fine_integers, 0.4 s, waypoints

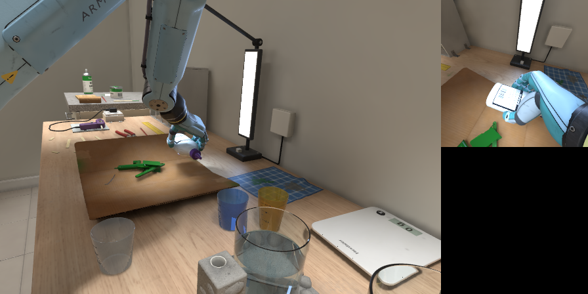R 728 373 893, 0 52 -86, 100 0 0, 58, tips 15 10 124, 21 83 125, 4 84 125, -13 83 122, -27 83 110. Camera 411 -321 1133, 52 80 -31, 85 -53 6
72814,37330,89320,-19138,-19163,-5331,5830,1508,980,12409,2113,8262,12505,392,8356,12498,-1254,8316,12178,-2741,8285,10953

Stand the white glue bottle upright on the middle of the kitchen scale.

77149,26290,99493,-22233,-20682,-865,4321,1562,3000,12130,2099,7079,12403,409,7693,12398,-1237,8052,12167,-2731,8282,10954
